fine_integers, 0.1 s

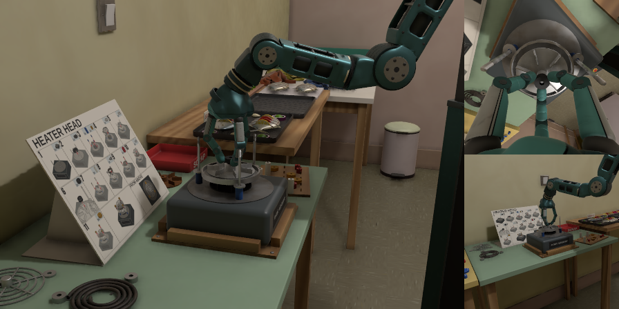R 499 -218 162, 0 0 -100, -79 62 0, 24, tips 0 -20 154, 18 10 153, -18 10 153. Base. Camera 1060 747 517, -48 -82 -30, -87 50 1
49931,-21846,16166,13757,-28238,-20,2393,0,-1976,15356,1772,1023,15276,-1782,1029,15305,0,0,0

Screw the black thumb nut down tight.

49842,-21799,16106,11669,-29164,-23,893,0,-1680,15135,1358,744,15126,-1540,884,15108,17,0,-5
